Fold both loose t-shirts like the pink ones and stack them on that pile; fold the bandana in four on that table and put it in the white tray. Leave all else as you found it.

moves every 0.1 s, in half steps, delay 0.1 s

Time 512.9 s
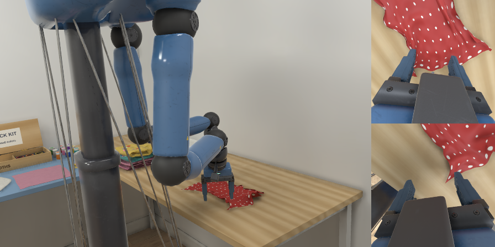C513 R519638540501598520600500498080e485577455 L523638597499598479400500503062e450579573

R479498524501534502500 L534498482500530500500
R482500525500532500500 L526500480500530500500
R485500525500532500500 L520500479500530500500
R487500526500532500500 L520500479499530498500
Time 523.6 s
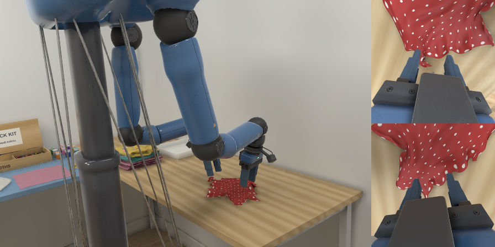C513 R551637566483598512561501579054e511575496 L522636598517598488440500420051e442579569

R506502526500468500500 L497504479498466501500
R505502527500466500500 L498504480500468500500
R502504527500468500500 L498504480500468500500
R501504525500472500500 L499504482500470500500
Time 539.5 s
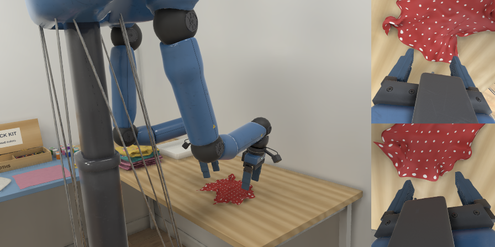C513 R553636561482598511553500585086e511576494 L519636595517598490450500413076e437579567

R503500517500476500493 L498500480500468500478
R503500517500478500500 L498502480500468500500
R502500515500478500490 L499500479499468498477
R502500515500478500500 L499500479499468498500
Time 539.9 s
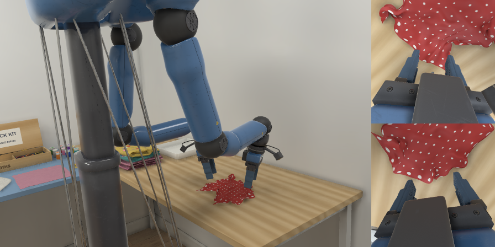C513 R553636565480598507536500593077e514574498 L518636591519598495474500403048e432578566

R500502516500478500496 L500502481500466500489
R499502517502476499500 L502502480500466500500
R497502515502476499500 L503502482500468500496
R496502514500478500500 L503502482500468500500
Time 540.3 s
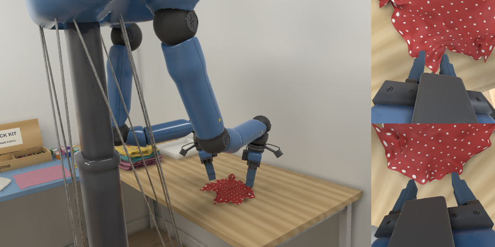C513 R553637568480598504519500598072e516572503 L519636586521598500499500400029e429577567

R496500514500478500500 L504502484500466500500
R495502512500478500500 L504504484500466500500
R495504512500478500500 L506504483500468500500
R494504510500478500500 L507504484500468500500
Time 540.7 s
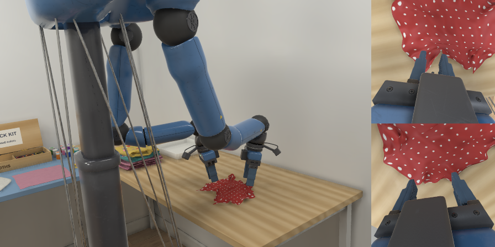C513 R552637571479598501502500600072e518571506 L520637583520598506525501403029e428577569

R493504511500478500500 L508504486500468500500
R494504513500480500500 L506504487499470498500
R494504510500482500500 L505504488499474498500
R496504505500486500500 L504504491498480501500
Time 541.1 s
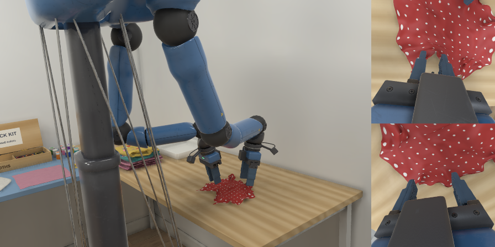C513 R551638574479598497486500599072e518569510 L521638580518598510547500412029e430578571

R498502504500490500500 L503502494498488501500
L502500496500494500500
hold
hold
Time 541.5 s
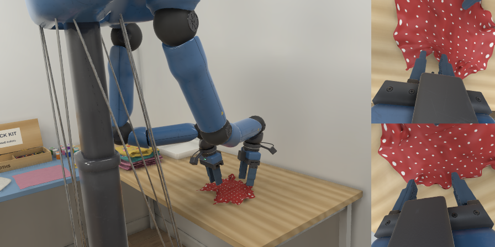C513 R551639575480598496480500598072e519568512 L522639578517598511554500416029e432578572

hold
R498504501 L501504502500498500500
R497508502500500500497 L502508503500494500503
R497512502 L505512504500490500500
R497516502 L505516504500486500500
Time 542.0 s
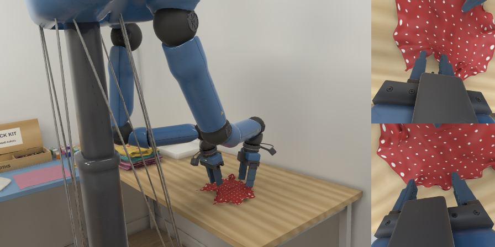C513 R550640575480598496480500598072e519568512 L522640579517598512557500417029e432578572

R498518501502498499500 L502518503500486500500
R498518501 L501520502500490500500
R499518498 L501518502
R500514500 L500514500
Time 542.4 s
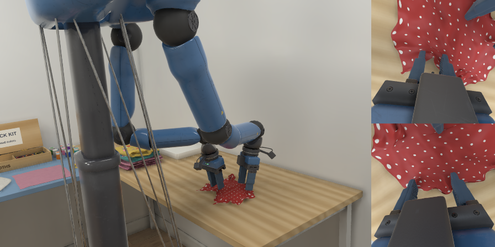C513 R550644575480598496479500598069e519568512 L523644579516598513564500423032e434578572

R500510500 L500510500
R500508500 L500508500
R500504500500500500497
R500500500500500500508
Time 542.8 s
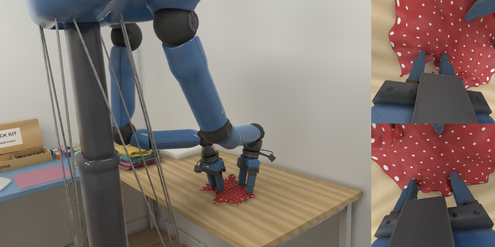C513 R550646575480598496479500598069e519567513 L523646580516598513563500423032e434578572

hold
hold
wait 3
R500504500 L500502500
R500510500 L499506498
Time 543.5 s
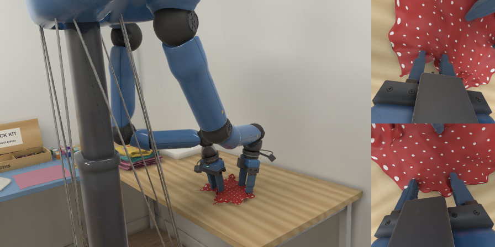C513 R550646575480598496479500598067e519567513 L523646580516598513563500423032e434578572

R499512503 L499506498
R498510501
L500502500
R499508498 L501504502
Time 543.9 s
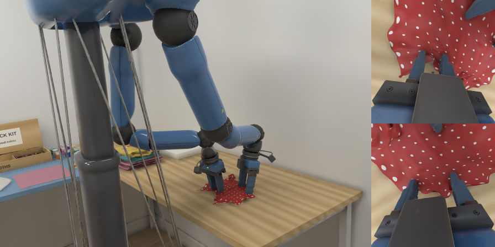C513 R550647575480598496479500598068e520566514 L523647579516598513563500423032e434578572

R499506498 L501504502500498500500
hold
hold
hold
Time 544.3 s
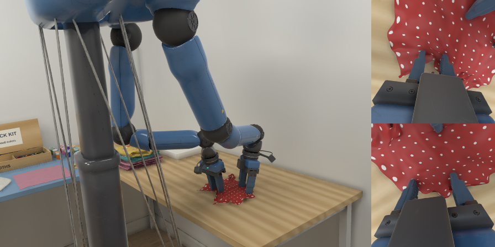C513 R550647575480598496479500598068e520567514 L523647579516598513564500423032e434578572

R500506500501498502500 L501504502500502500500
R502506499500496504500 L498504501499502498500
R503508498500494504500 L497506502499502498503
R503508498501492502500 L497506502500504500503
R505508497502490499497 L494506501500506500500
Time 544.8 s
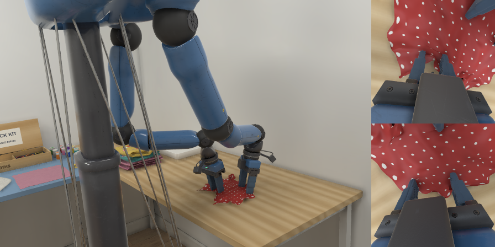C513 R550647575479598495476500597067e521566515 L522647579517598513563499422031e434578572

R507508496500490500500 L494506501500506500500
R505506497501490502500 L492508502499504503500
R505508497501490502509 L494508501498504501500
R505508497500490500500 L494506501500504500503
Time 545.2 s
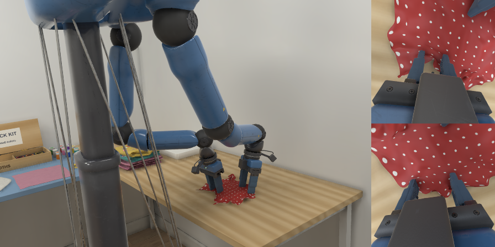C513 R551647575480598493469500595065e521565516 L521647579517598513560500420034e433578572

R505508497500490500500 L492508502500504500500
R505508497501490502500 L492508502498504501504
R507508496501490502500 L491508501498504501500
R508508498500490500500 L493508500500504500500
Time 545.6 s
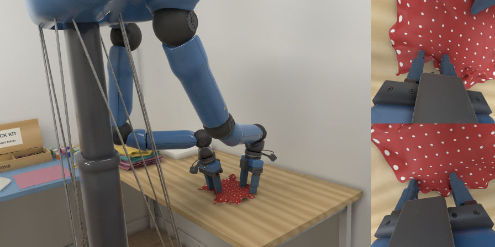C513 R552647574480598492462500593066e522564517 L520647579518598512557500418038e431578572

R508508498500488500500 L493508500500504500500
R507508496501488502500 L492508502498504501503
R507508496501490502500 L492508502498504501500
R505508497500490500500 L492510502499504503500
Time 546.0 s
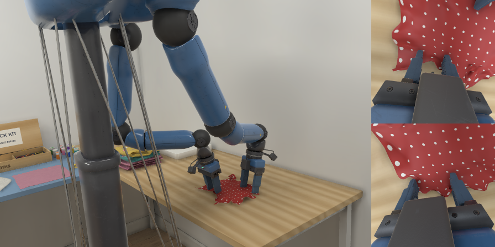C513 R554647574481598490455500589066e523563518 L519647579518598511554500416041e430578572

R505508497500490500500 L491508501499504503500
R507508496501490502500 L491508501498504501503
R507510496501490502500 L494508501
R507510496500490500503 L494510501500502500500
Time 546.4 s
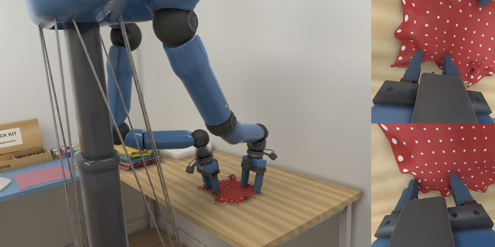C513 R555647574481598489448500586066e524563518 L518647579518598511552500414044e429577571

R507508496500490500500 L492508502500504500500
R507508496501490502500 L489510502498504501503
R507508496501490502500 L491510501
R507508496500490500500 L491510501498502501500
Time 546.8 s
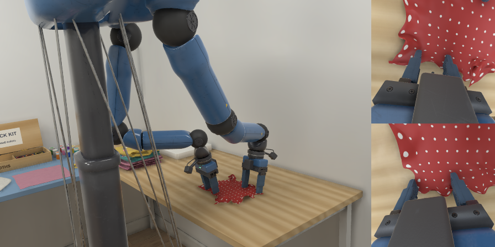C513 R556647573482598488442500582069e525562519 L517647580519598510550500413046e427577571

R507508496500490500500 L491508501498504501500
R507508496501492502500 L491508501498504501503
R507508496501492502503 L492510502
R507508496501490502500 L492508502498502501500
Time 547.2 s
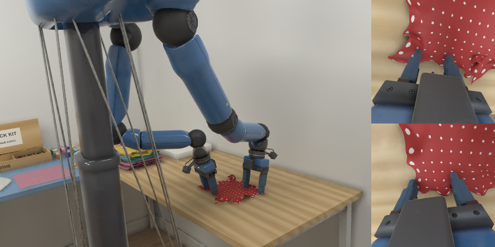C513 R558647573484598487437500577069e525561520 L516647579519598510547500412049e426577571

R505508497500490500500 L491508501
R505508497500492500500 L494508501500502500500
R505508497501494502500 L494508501
L496508500498500501503
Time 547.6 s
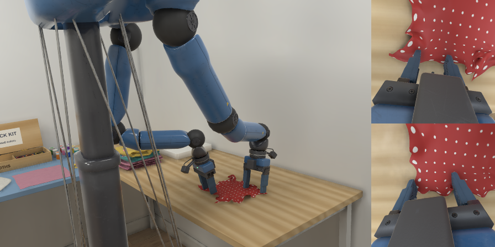C513 R559647573485598486432500573072e526561520 L515647580519598510546500411049e425576571

hold
L498508501498500501500
hold
hold
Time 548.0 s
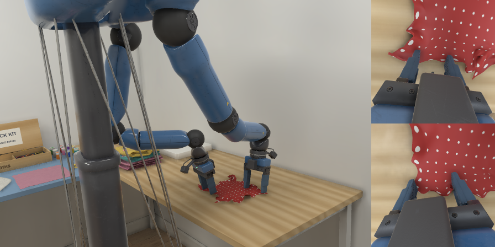C513 R559647573485598486431500572072e526561520 L514647580519598510546500411052e425576571

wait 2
R501492497 L498492501
R501478497 L498478501498502501500
R499470498501510502500 L501470502500508500500
R497470495498522501500 L500470504500514500500
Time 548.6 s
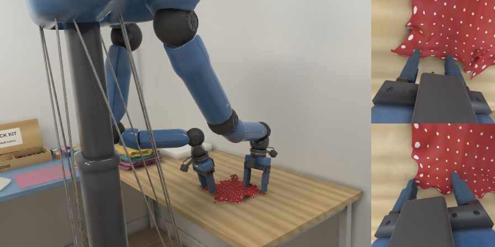C513 R560645572485598486431500572072e525562519 L514645580519598509545500411052e424576571

R496474489498530501500 L499474510500520500500
R495480484500534500500 L500480516500522500500
R496486481500534500500 L503486521500524500500
R495490480500534500500 L504490523500524500500
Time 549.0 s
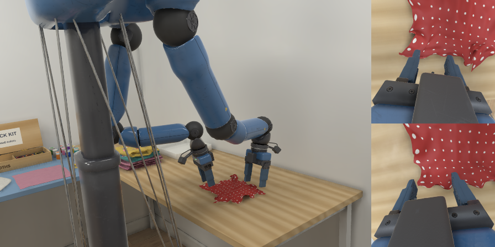C513 R559639570482598489447500585072e523565514 L514639582520598506532500405052e423576569

R492492479500534500500 L504492523500522500500
R492494482500534500500 L505492520500522500497
R491496485500534500500 L506494518500524500500
R489496486500534500497 L506496518500524500500
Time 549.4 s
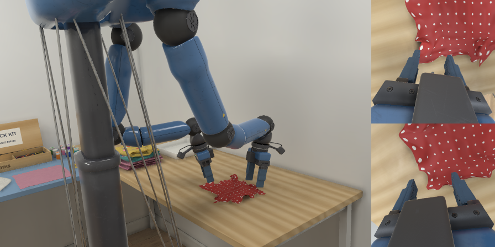C513 R557637566480598494472500596072e520569507 L515637587521598502515499401052e425576566

R489496486500532500500 L506498518500522500500
R489498486500532500496 L507498517502522499494
R487500487501534502500 L509498515500524500500
R487498487501534502500 L508498518501524502500
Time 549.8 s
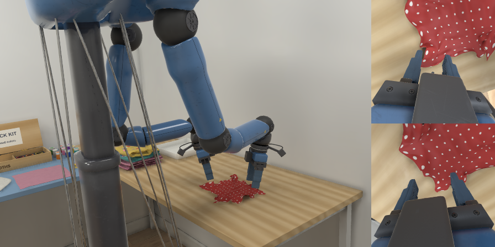C513 R555637563479598500497500600068e516573501 L516637591521598499497500400043e428577565

R489498486498534501500 L508498518501522502500
R487500487498534501496 L509498515500522500495
R486500488500532500500 L509498515500522500500
R486498488500532500500 L511498514500522500497
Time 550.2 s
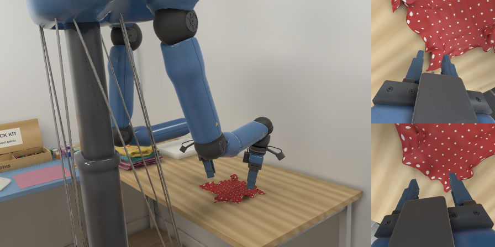C513 R552636560479598505524500597064e513575496 L518636595520598495479500402038e433578566

R486498488500534500500 L513500513500524500500
R486500488500534500500 L512500512500524500500
R486500488500534500500 L513498511500522500500
R485500490500534500497 L513500511500522500500
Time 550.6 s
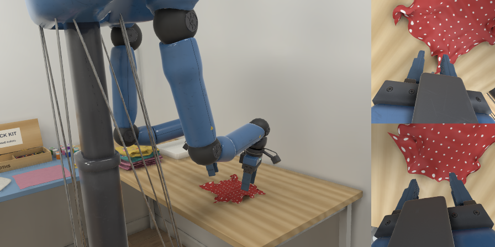C513 R549636557481598511548500588064e508577490 L521636598519598491461499408035e438579567

R486500492500532500500 L515500510500524500500
R484502493500532500500 L514500508500524500500
R484502493500534500500 L514500508502522499500
R483502494500534500500 L512502509500522500500
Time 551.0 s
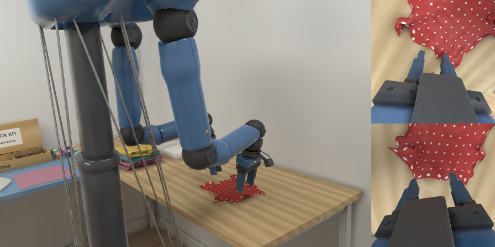C513 R546636555485598515569499573063e503578485 L524636600517598488445499416035e443579570

R483502494500534500500 L514502508500522500500
R483502494500534500500 L515502505500524500500
R483502494500534500500 L516500507500524500500
R482502497500532500500 L516502507500522500500
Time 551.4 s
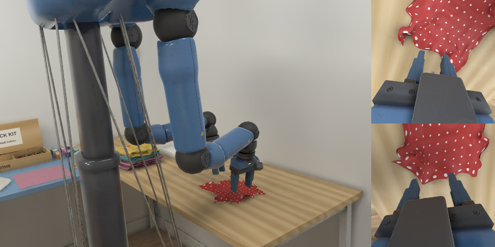C513 R542637554489598518585500552061e499579480 L527637601515598485431500427035e448579572

R481502495500532500500 L516502507500522500500
R481502495500534500500 L515502505500524500500
R479502496500534500500 L517500506500524500500
R480500498500534500500 L517500506500522500500
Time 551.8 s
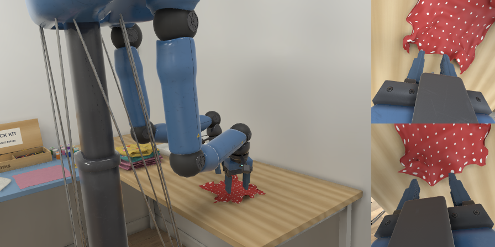C513 R538637553495598521596499528061e495579475 L531637603512598483419499441035e454579575

R480500498501534502500 L517500506502522499500
R477500497501532502500 L516500504500522500500
R478500499500530500500 L518498503500520500500
R480498502500526500500 L517498501500518500500
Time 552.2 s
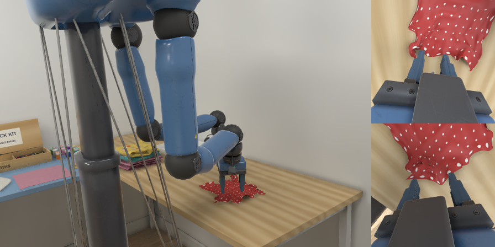C513 R533637552500598522600500503061e492579471 L535637604509598481410500456035e459578578

R484500500500520500500 L514498501500514500500
R488500500500512500500 L509500499500510500500
R494498501500506500500 L504500500
hold
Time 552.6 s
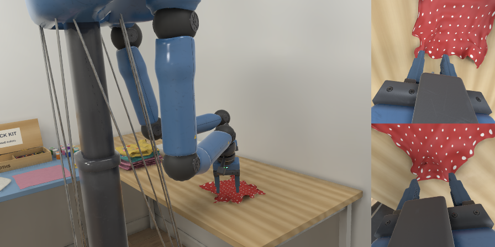C513 R530637552503598521599499487061e491579469 L538637604507598480406500466035e463578580

R500500500
hold
L499500498500500500503
R500502500502502499500 L498500492500502500500
R498504501 L495504484500506500511
R497506499504504500500 L493508476500510500500
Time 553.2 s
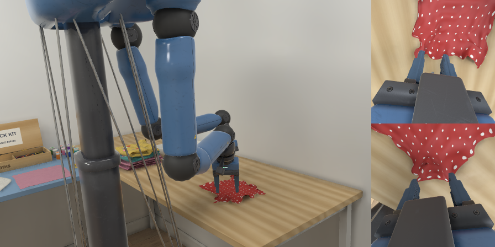C513 R530637552504598522599499485061e491579468 L538637604506598480406500467035e463578580

R497510499507506500500 L493510472502512499516
R496514500506506499500 L494512474502512499500
R498516501504506500500 L494516478500512500508
R499518503504506500500 L495518484500512500500
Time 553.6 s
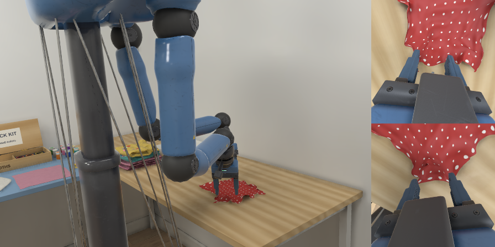C513 R529640552505597525598500482061e490579466 L536640598505598481403500475053e460578578

R499518503506506499500 L497518490500512500500
R500518500504504500500 L498518497500508500500
R499518498 L500518500
R500514500 L500514500
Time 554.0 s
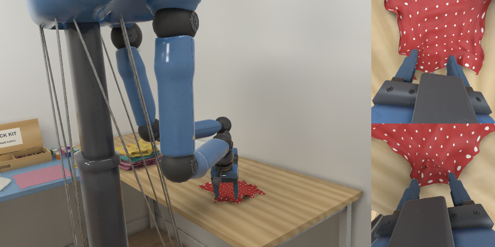C513 R529644553506596528597500478061e489579465 L536644596503598480401500483061e460578577

R500510500 L500510500
R500506500
hold
hold
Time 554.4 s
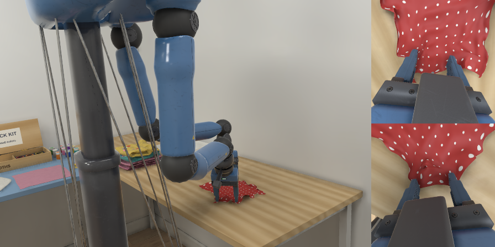C513 R529646553506596528597500478061e490579465 L536646596503598480401500483061e460578577

R500500500 L500500500
R500504500 L499506498
R500506500 L499508498
R500504500 L500504500
hold
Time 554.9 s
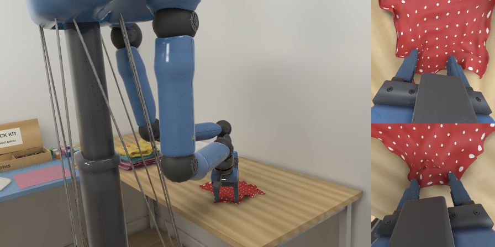C513 R529647553506596529597500478061e490579466 L536647596503598480401500483061e460578577

R500502500 L500502500
R498504501
L500504500
R500504500
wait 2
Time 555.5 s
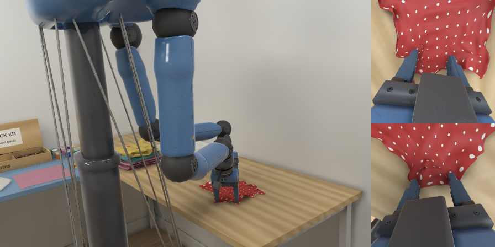C513 R529647553507596529597500478061e490579466 L536647596503598481401500483061e461578577

R500504500500498500497 L500506500498502501500
R500504500500496500500
R502504499500492500493 L499504498500502500503
R503506498500488500500 L497506499500502500503
R503506498498486501500 L497506499
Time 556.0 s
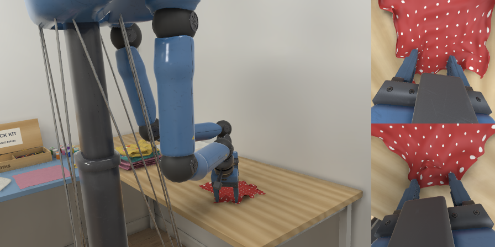C513 R529647553506595529598500481056e490579466 L536647596503598480401500484061e461578577

R502506496498484501500 L496506498498502501500
R503506498500484500497 L496506498498504501500
R503506498500482500500 L496506500
R503506498500482500497 L496506500500502500503
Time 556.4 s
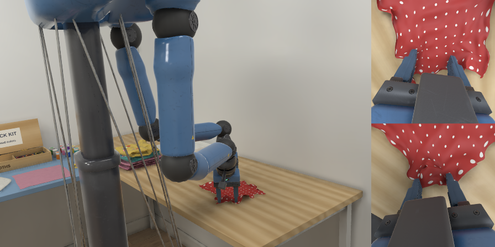C513 R530647553503596529600500492051e490579467 L536647596503598480401500486064e461578578

R503506498500482500500 L495506499500502500500
R502506499498482501500 L495508499500504500504
R502508499498480501500
R503508498500480500500
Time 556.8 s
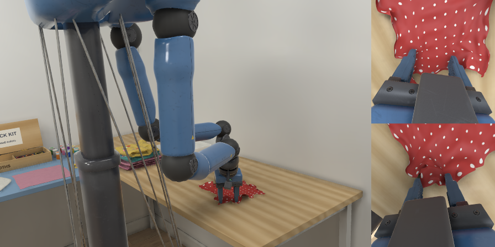C513 R530647552498596529600500505048e490579468 L535647596503598480401500488068e460578577

R503506498500480500500 L497506499498502501500
R502508496500478500497 L496508500498504501503
R502508496500478500500 L495508499
R501508497498478501500 L495508499500502500500
